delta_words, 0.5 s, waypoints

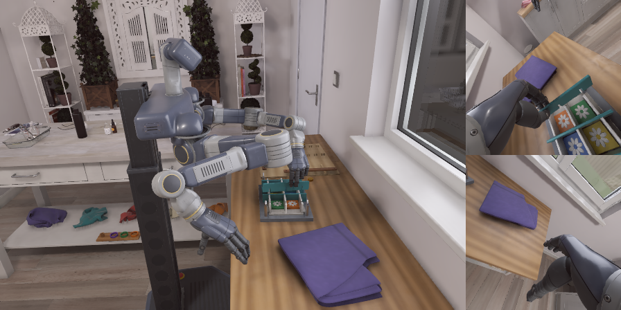R -56 553 648, 0 100 0, 99 0 -14, 96, tips 15 -12 123, 21 106 124, 4 106 125, -13 107 122, -28 104 102. L 206 609 1101, -1 100 3, 4 -3 100, 1, tips 15 -39 124, 23 -55 125, 6 -54 125, -10 -43 56, -22 -42 51. Base. Camera 755, -2 40 92, 100 5 0

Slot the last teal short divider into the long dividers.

R away 1 L left 1 down 33 near 18 cw 2 close 1t502480492i498509496m499511494r500501501l500500500 B500500500
